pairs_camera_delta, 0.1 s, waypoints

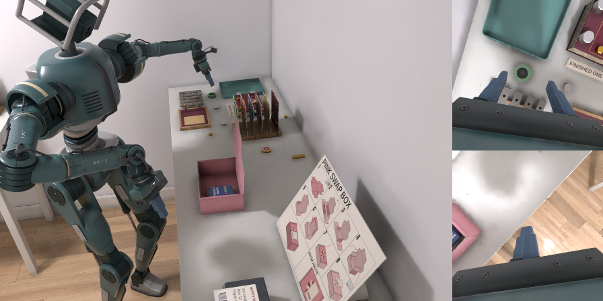R -190 189 1284, 37 84 39, -44 53 -73, 0. L -83 -359 2191, 34 73 60, 29 53 -80, 72. Base. Camera 1027, -6 -83 -56

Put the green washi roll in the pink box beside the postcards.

R: position x=+0 y=+0 z=+0 | L: position x=+2 y=+0 z=+5 rotation rx=+0.1 ry=+0.3 rz=-0.8 | base forward=+0 left=+0 turn_left=+0.0
